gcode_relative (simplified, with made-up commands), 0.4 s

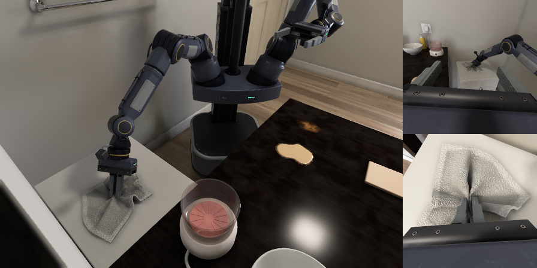R 685 -516 579, 56 -14 -82, -25 -97 0, 8. L 383 88 970, 52 -85 -7, -85 -52 -2, 110. Camera 1146 -288 1213, -76 8 -65, 8 100 2

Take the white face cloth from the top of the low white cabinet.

T1 G91 G1 X-0.5 Y12.0 Z54.8 A0.1 B0.0 C3.7 S4.4
